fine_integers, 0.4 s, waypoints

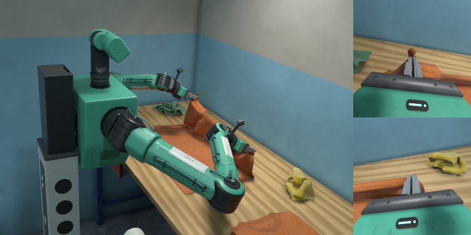R 651 -231 938, 88 0 -48, 0 -100 2, 3. L 639 261 1015, 88 0 -47, 0 -100 0, 3. Base. Camera -392 -1460 1696, 44 82 -37, 89 -45 6
65073,-23142,93757,26904,206,15974,300,63944,26147,101483,26919,-48,16178,326,0,0,0

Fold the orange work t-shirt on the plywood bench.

63658,-23151,92753,25311,170,18403,0,61311,26241,99855,24951,62,19122,112,0,1,0
